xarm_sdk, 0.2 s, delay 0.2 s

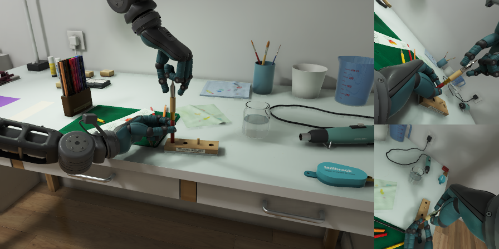R 492 -150 156, -3 6 -100, -4 -100 -6, 10, tips 15 29 125, 15 65 126, 6 42 70, -10 41 65. L 485 -143 56, 28 -96 -3, -96 -28 1, 4, tips 16 -39 124, 22 -59 123, 5 -58 122, -10 -40 67. Base. Camera -123 -373 372, 86 27 -43, 29 -96 0
right.set_servo_cartesian([492.0, -149.9, 156.5, -176.5, 1.9, -2.3])
right.set_gripper_position(87)
right.move_thumb(15.0, 28.8, 124.6)
right.move_index(15.4, 64.8, 125.8)
right.move_middle(6.3, 42.5, 70.4)
right.move_ring(-9.7, 40.9, 64.5)
left.set_servo_cartesian([485.2, -142.9, 56.4, 170.0, -88.0, -63.5])
left.set_gripper_position(39)
left.move_thumb(16.2, -38.9, 124.2)
left.move_index(21.7, -58.7, 122.9)
left.move_middle(4.6, -57.9, 121.9)
left.move_ring(-10.1, -40.2, 66.5)
base.move(0.0, 0.0, 0.0)

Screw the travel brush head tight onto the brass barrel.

right.set_servo_cartesian([492.7, -149.9, 156.4, -176.0, 1.9, 14.7])
right.set_gripper_position(91)
right.move_thumb(15.1, 28.6, 124.7)
right.move_index(15.3, 64.5, 125.7)
right.move_middle(6.6, 43.4, 73.8)
right.move_ring(-9.7, 40.4, 65.8)
left.set_servo_cartesian([485.0, -143.1, 56.5, 169.6, -88.0, -63.0])
left.set_gripper_position(0)
left.move_thumb(18.3, -59.3, 116.1)
left.move_index(20.9, -48.8, 119.0)
left.move_middle(4.8, -49.7, 117.9)
left.move_ring(-10.1, -40.4, 66.0)
base.move(0.0, -0.1, 0.0)
